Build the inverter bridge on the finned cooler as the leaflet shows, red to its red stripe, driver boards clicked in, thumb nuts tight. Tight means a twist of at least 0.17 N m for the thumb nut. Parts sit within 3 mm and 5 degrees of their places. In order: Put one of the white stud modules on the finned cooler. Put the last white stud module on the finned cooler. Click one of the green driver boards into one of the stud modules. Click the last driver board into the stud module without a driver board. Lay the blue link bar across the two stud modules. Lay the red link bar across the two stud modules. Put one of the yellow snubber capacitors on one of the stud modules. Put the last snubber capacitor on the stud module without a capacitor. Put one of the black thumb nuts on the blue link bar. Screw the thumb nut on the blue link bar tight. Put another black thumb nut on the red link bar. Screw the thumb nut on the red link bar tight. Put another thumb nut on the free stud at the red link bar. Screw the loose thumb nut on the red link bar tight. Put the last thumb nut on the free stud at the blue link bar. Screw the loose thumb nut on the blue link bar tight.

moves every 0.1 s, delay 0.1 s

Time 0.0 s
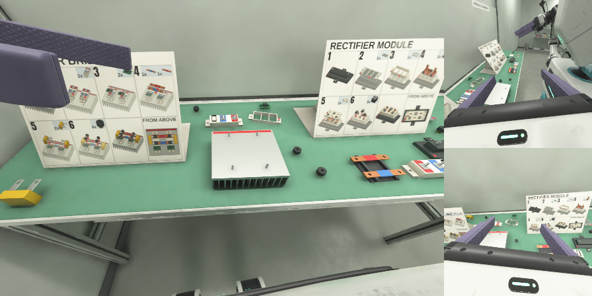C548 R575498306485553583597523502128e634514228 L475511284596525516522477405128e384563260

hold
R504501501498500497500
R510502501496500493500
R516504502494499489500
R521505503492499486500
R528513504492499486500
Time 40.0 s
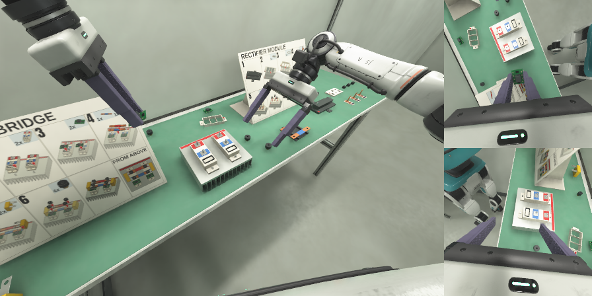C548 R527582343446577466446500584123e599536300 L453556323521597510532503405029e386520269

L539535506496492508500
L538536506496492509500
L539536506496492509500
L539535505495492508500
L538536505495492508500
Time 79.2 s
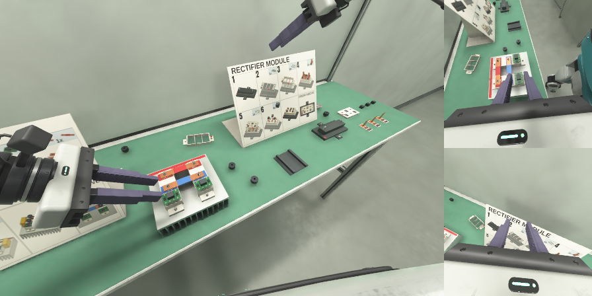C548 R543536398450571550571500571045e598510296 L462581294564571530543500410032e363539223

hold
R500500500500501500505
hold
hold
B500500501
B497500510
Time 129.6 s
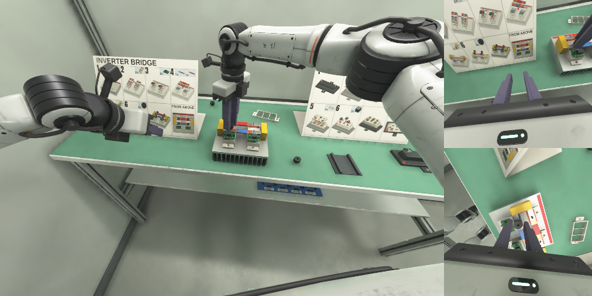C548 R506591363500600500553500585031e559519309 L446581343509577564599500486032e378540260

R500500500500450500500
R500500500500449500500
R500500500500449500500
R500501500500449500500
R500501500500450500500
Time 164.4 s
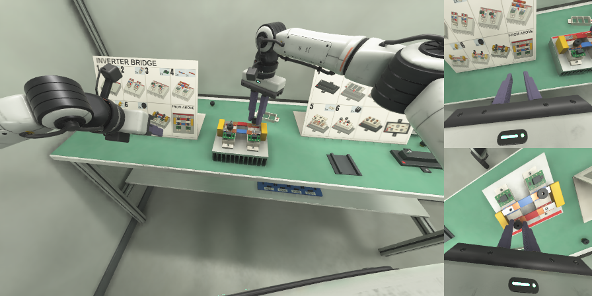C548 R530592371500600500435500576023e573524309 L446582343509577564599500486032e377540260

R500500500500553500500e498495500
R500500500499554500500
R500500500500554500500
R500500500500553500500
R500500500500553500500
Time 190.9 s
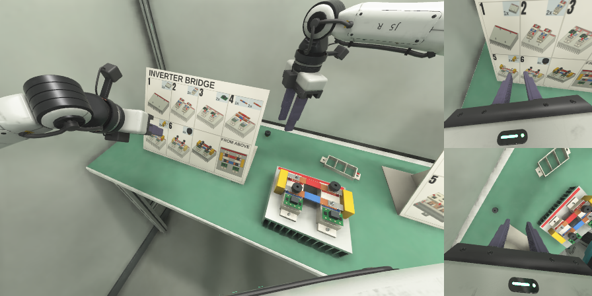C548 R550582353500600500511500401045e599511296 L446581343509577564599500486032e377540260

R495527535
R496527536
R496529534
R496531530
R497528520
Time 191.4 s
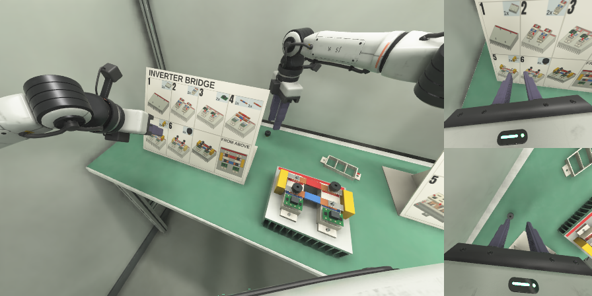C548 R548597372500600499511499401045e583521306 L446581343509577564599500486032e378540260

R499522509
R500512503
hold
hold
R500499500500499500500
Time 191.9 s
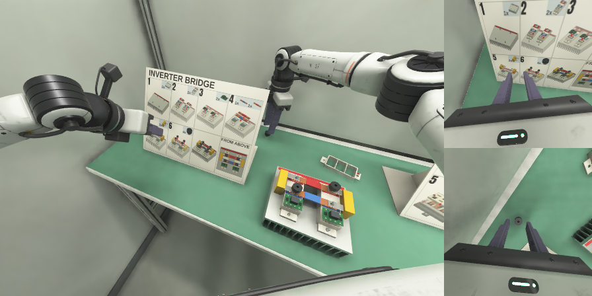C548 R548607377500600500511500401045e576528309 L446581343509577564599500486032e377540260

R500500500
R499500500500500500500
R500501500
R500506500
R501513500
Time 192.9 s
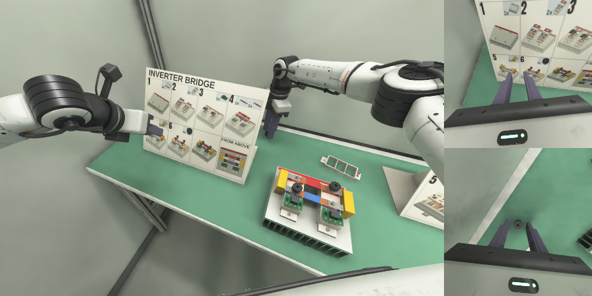C548 R548613377500600500511500401045e576531309 L446581343509577564599500486032e377540260

hold
R500500500500500500467
hold
hold
hold
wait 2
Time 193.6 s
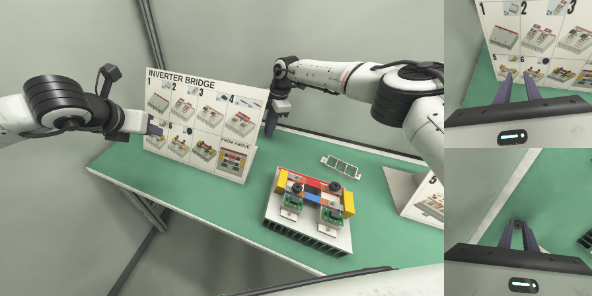C548 R548613377500600500511500401023e576531309 L446581343509577564599500486032e377540260

R500498500
R500486500
R500473497500499500500
R502468484501495502500
R503470470502490505500
R505475460502486507500
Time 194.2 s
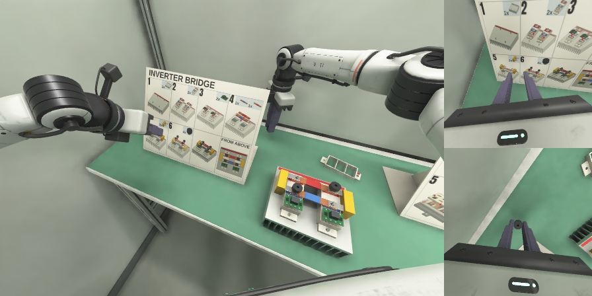C548 R548604374499600501515501401023e582525307 L446581343509577564599500486032e378540260

R505481454501484508500e550485471
R504484451500483508500e547493468
R505484449500483508500e543499467
R505484449500483507500
R504484449499483505500
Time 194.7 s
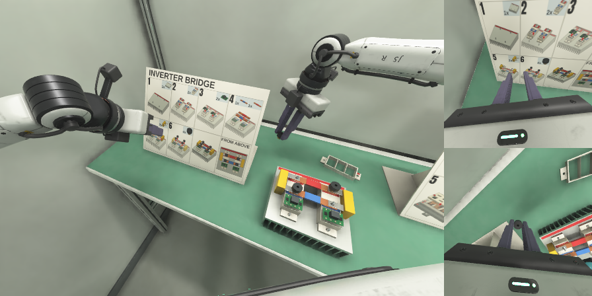C548 R551592349484599503542510410023e610519290 L446581343509577564599500486032e377540260

R502486448499484499500
R501488447499486492500
R501489447500487488500
R500492449500488487500e500488496
R500503463500492490500
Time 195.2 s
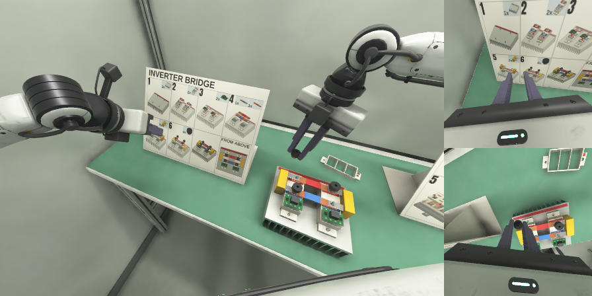C548 R552585321490600500566507425023e621518278 L446581343509577564599500486032e377540260

R500515481499496495500
R500514493499498498500
hold
R500500499
hold
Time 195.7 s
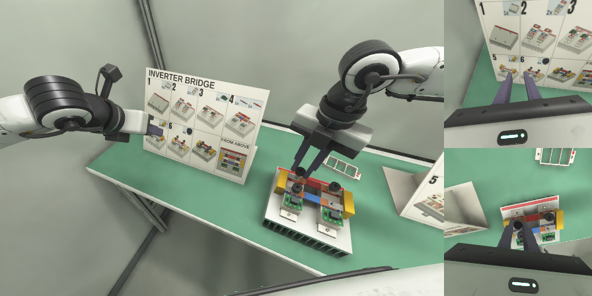C548 R552588310500600500573500431023e620517278 L446582343509577564599500486032e377540260

hold
hold
R500501500
R501503501
R501505501
R500505500
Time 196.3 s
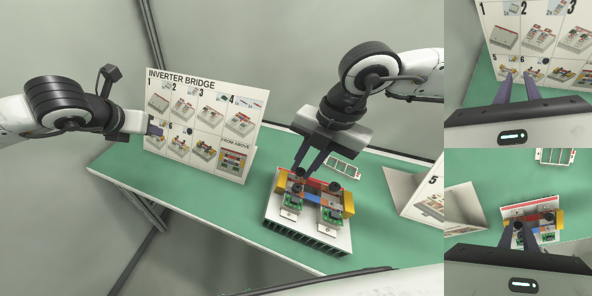C548 R552589310500600500572500431023e620517278 L446582343509577564599500486032e377540260

R500505500
R500505500
R500504500
R500502500
hold
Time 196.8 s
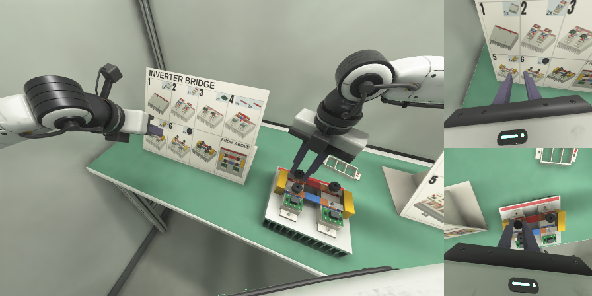C548 R552591310500600500573500431023e620518279 L446581343509577564599500486032e377540260

hold
R500501500500517500500
R500501500500534500500
R500501500500540500500
R500501500500540500500e500496499
R500501500500540500500
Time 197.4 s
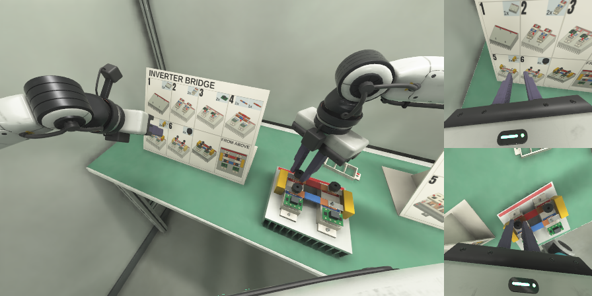C548 R552591310500600500539500408023e620518279 L446582343509577564599500486032e377540260

R500501500500537500515
R500501500500523501508
hold
R500501500500502500500
hold
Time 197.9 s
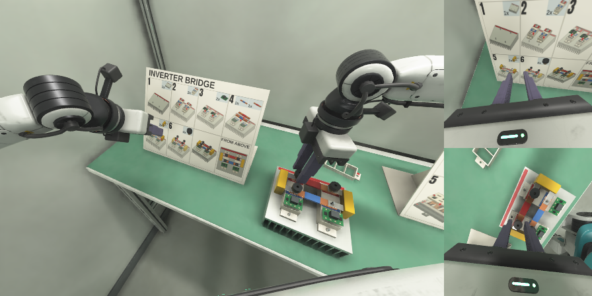C548 R552592310500600500490500401038e620517278 L446581343509577564599500486032e377540260

hold
R500500500500496500500
R500500500500478500500
R500500500500459500500e501499499
R500500500500451500500
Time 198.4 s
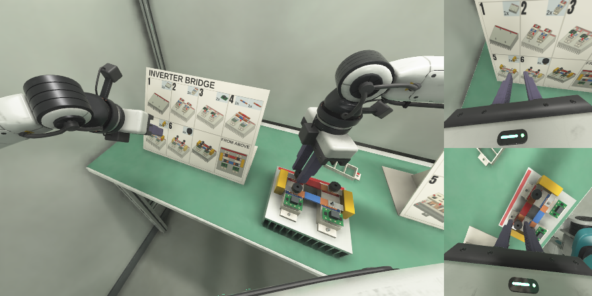C548 R552592310500600500504500400031e620518278 L446581343509577564599500486032e377540260

R500499500500450500500
R500500500500450500500
R500500501500450500500
R500500500500449500500e500500500
R500500500500449500500
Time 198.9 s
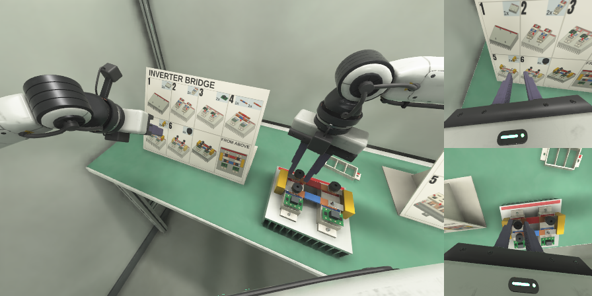C548 R552591310500600500584500445031e620519279 L446581343509577564599500486032e377540260

R500500500500450500500
R500500500500450500500
R500500500500450500500e502501499
R500500500500449501500
R500500500500449500500
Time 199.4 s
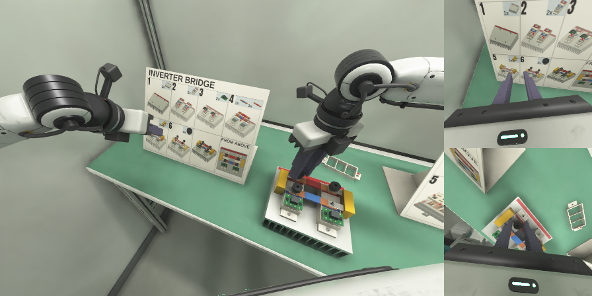C548 R552591310500600500592500538031e620520279 L446581343509577564599500486032e377540260

R500500500500450500500e500500500
R500500500500450500500
R500500500500450500500
R500500500500449500500
R500500501500449500500e499500501
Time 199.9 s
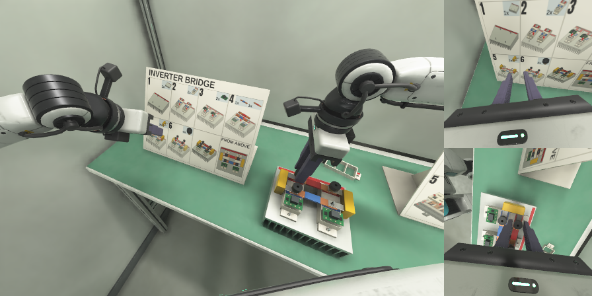C548 R552591310500600500521500598031e621521279 L446581343509577564599500486032e378540260

R500500500500450500500
R500500500500450500500
R500501500500450500500
R500500500500450500500e500500500
R500500499500449500500
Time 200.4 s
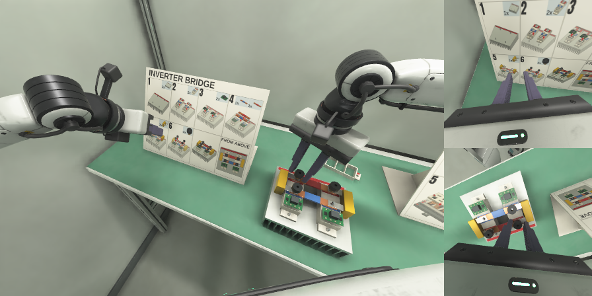C548 R552591310500600500431500572031e621522279 L446581343509577564599500486032e377540260

R500500500500449500500
R500500500500450499500
R500500500500453499482e499498501
R500500500500470500500
R500499500500489500500
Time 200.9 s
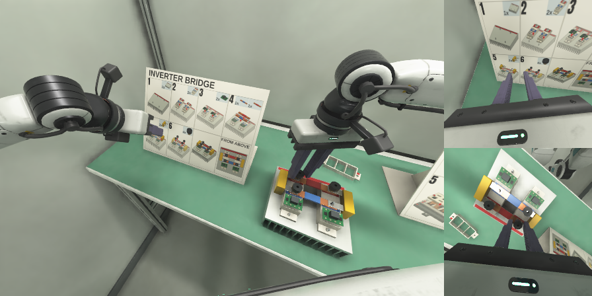C548 R552592310500600500401500486031e621523279 L446581343509577564599500486032e377540260

hold
hold
R501500500500500500500
hold
hold
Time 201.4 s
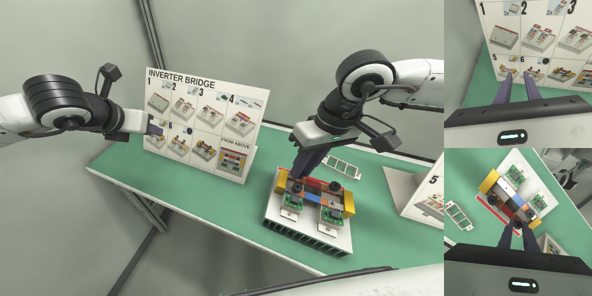C548 R552591310500600500403500476024e621522279 L446581343509577564599500486032e378540260

R500500500500521500500
R500500500500543500500
R500500500500550500500
R500500500500550500500e501497499
R500500500500551500500
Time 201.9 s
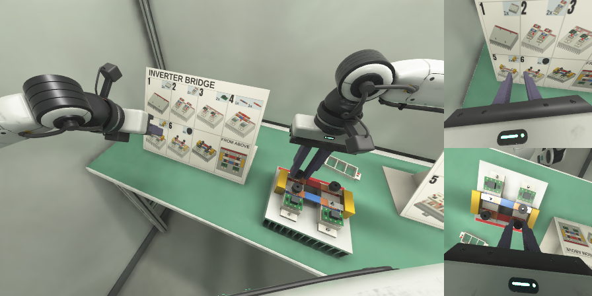C548 R552591310500600500407500536024e621523279 L446581343509577564599500486032e377540260

R500500500500551500500
R500500500500550500500e501498499
R500500500500550500500
R500500500500551500500
R500500501500551501500e499496499
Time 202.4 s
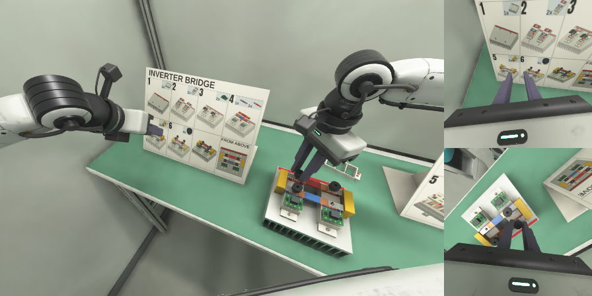C548 R552591310500600500477500597024e621521279 L446581343509577564599500486032e378540260

R500500501500551500500
R500500501500551500500
R500500501500550500500
R500500501500550500500
R500500501501551500500e500496499
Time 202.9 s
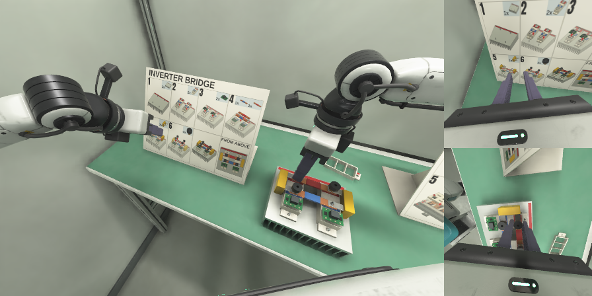C548 R552592310500600500567500574024e620520279 L446581343509577564599500486032e377540260

R500500501501551500500
R500500501500551500500
R500500501500551500500
R500500501501550500500e499496499
R500500501500550500500
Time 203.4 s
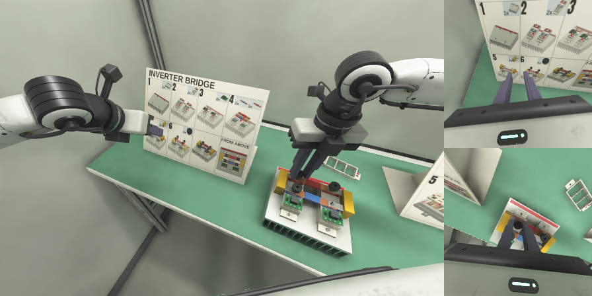C548 R552592310500600500599500485024e620520279 L446582343509577564599500486032e377540260

R500500501500551500500
R501500501501551500500
R501500501500550500500e499494499
R501500501500550499500
R501500501500551499500
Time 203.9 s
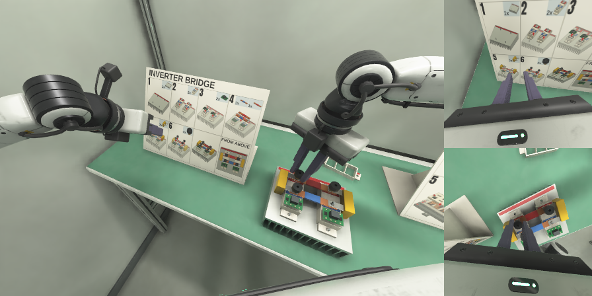C548 R552592310500600500544500410024e620518278 L446581343509577564599500486032e378540260

R501500501500547500515
R501500501500529500507
R501500501500510499500
hold
hold
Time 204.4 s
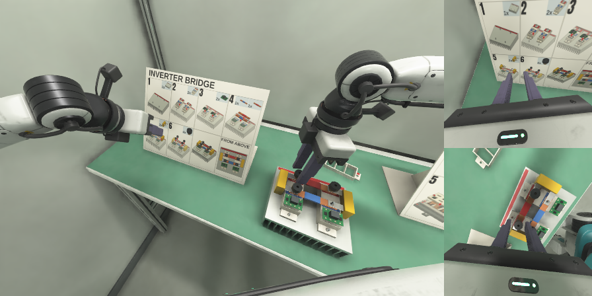C548 R552592310500600500490500401039e620517278 L446581343509577564599500486032e377540260

hold
hold
hold
hold
hold
R500500500500496500500
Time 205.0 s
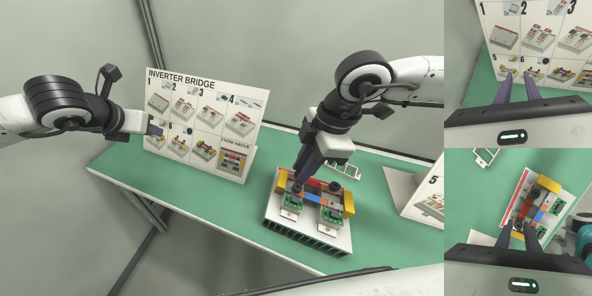C548 R552592310500600500490500400031e620517279 L446581343509577564599500486032e377540260

R500500500500479500500
R500500500500460500500
R500500499500451500500e501500499
R500500499500449500500
R500500500500449500500
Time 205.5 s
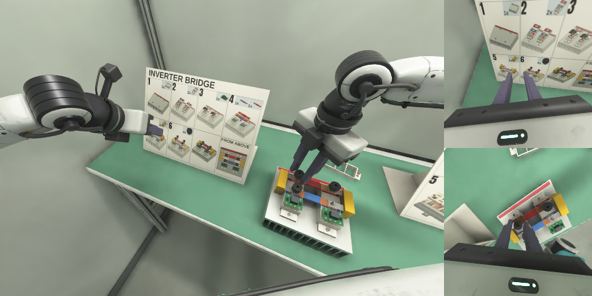C548 R552592310500600500550500413031e620518279 L446581343509577564599500486032e377540260

R500500500500450500500
R500500500500450500500e500500500
R500500500500449500500
R499500500500449500500
R500500501500450500500
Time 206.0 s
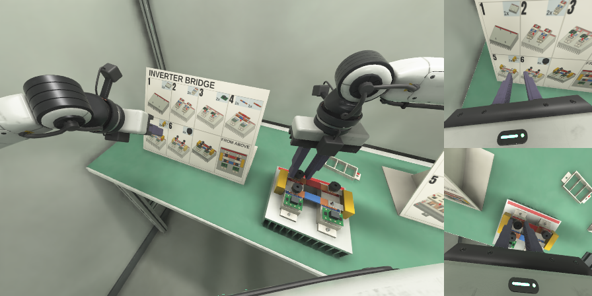C548 R552592310500600500600500492031e620519279 L446581343509577564599500486032e378540260

R500500500500450500500e500501500
R500500500500450500500
R500500500500449500500
R500500500500449500500e500501500
R500500500500450500500
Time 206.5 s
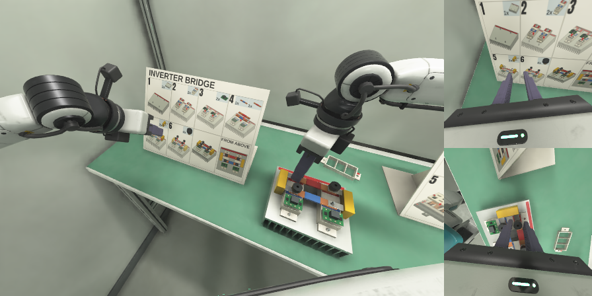C548 R552592310500600500563500578031e620520279 L446581343509577564599500486032e377540260

R500500500500450500500
R501500500499450500500
R500500500499450500500e499500501
R500500500500449500500
R500500500500449500500
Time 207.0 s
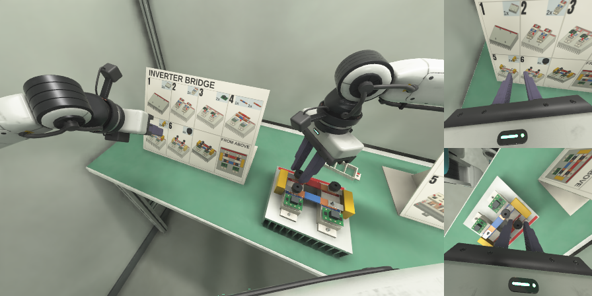C548 R552592310500600500472500596031e621521279 L446581343509577564599500486032e377540260

R500500500500450500500e500500500
R500500500500450500500
R500500500500449500500
R500500500500449500500
R500500500500450500500e500501500
